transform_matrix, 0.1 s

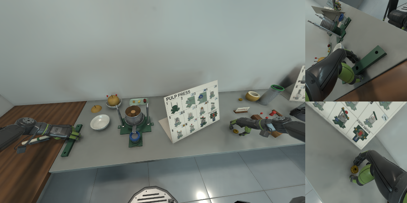R 421 -594 19, 0 0 -100, 91 42 0, 42, tips 15 18 124, 24 75 125, 6 75 126, -10 40 66, -21 39 60. L 459 472 17, 22 0 -98, -1 100 0, 50, tips 15 -14 125, 24 -79 125, 6 -79 125, -10 -40 66, -21 -39 60. Base. Camera 105 -8 625, 73 -6 -68, -8 -100 0
right matrix: -0.420 0.908 0.000 0.421 0.908 0.420 0.003 -0.594 0.002 0.001 -1.000 0.019; gripper: 0.042; thumb: 0.015 0.018 0.124; index: 0.024 0.075 0.125; middle: 0.006 0.075 0.126; ring: -0.010 0.040 0.066; little: -0.021 0.039 0.060
left matrix: -0.976 -0.012 0.219 0.459 -0.012 1.000 0.000 0.472 -0.219 -0.003 -0.976 0.017; gripper: 0.050; thumb: 0.015 -0.014 0.125; index: 0.024 -0.079 0.125; middle: 0.006 -0.079 0.125; ring: -0.010 -0.040 0.066; little: -0.021 -0.039 0.060
base: 0.000 0.000 0.000

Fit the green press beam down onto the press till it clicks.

right matrix: -0.420 0.907 0.000 0.420 0.907 0.420 0.002 -0.594 0.002 0.001 -1.000 0.019; gripper: 0.040; thumb: 0.015 0.021 0.124; index: 0.024 0.073 0.125; middle: 0.006 0.072 0.126
left matrix: -0.976 -0.012 0.220 0.459 -0.012 1.000 0.001 0.472 -0.220 -0.002 -0.976 0.017; gripper: 0.048; thumb: 0.015 -0.017 0.125; index: 0.024 -0.077 0.125; middle: 0.006 -0.077 0.125; ring: -0.010 -0.041 0.065; little: -0.021 -0.039 0.059
